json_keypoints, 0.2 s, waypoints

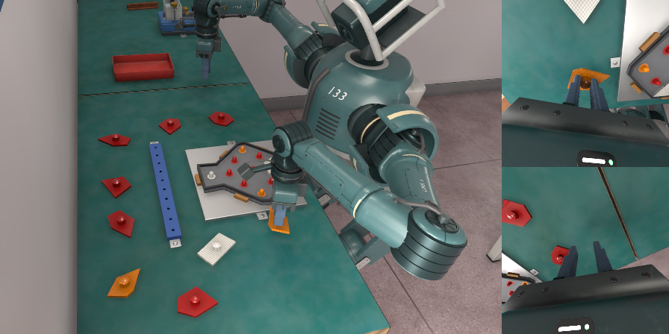R 328 -383 108, -1 0 -100, -34 -94 0, 30. L 293 221 78, 0 0 -100, -34 -94 0, 18. Base. Camera 588 813 762, -27 -72 -64, -96 28 8
{"right": {"points": [329.1, -382.2, 228.1, 336.9, -358.9, 108.0, 320.0, -406.3, 108.3]}, "left": {"points": [292.5, 221.0, 198.5, 286.1, 203.4, 78.4, 299.2, 239.5, 78.6]}, "base": [0.0, 0.0, 0.000]}

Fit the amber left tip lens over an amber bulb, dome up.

{"right": {"points": [329.2, -382.6, 228.1, 336.9, -358.4, 108.2, 319.9, -405.8, 108.1]}, "left": {"points": [290.3, 154.5, 198.9, 293.5, 145.0, 78.9, 288.5, 164.8, 78.9]}, "base": [-0.3, 0.0, 0.000]}
